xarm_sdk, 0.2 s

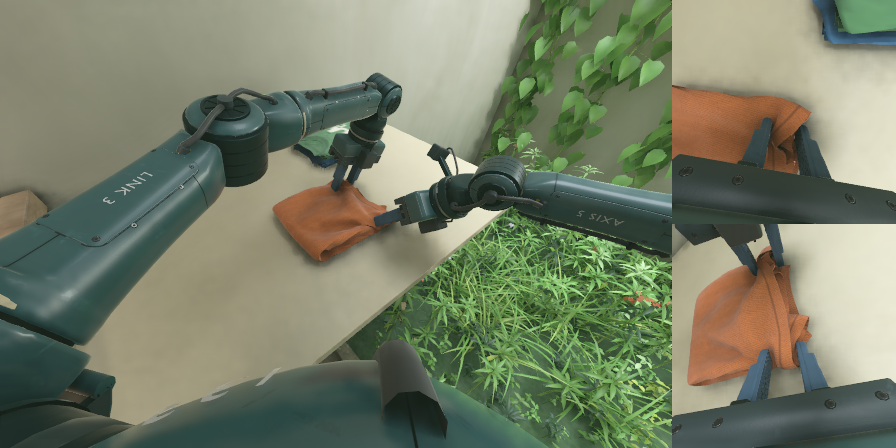R 497 -7 23, 27 65 -71, 68 -65 -33, 31. L 598 104 20, -8 31 -95, 69 -67 -28, 30. Base. Head 12 45. Camera 108 16 382, 69 15 -71, 21 -98 0
right.set_servo_cartesian([496.8, -7.5, 22.7, -155.3, -38.2, 30.5])
right.set_gripper_position(241)
left.set_servo_cartesian([597.9, 104.1, 19.7, -163.7, -9.4, 42.9])
left.set_gripper_position(231)
base.move(0.0, 0.0, 0.0)
head.move(12.0, 44.9)

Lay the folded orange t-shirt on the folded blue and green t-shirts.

right.set_servo_cartesian([490.8, 0.0, 17.2, -153.6, -37.4, 30.0])
right.set_gripper_position(200)
left.set_servo_cartesian([592.6, 110.9, 14.3, -161.9, -9.3, 43.1])
left.set_gripper_position(174)
base.move(-0.1, 0.0, 0.0)
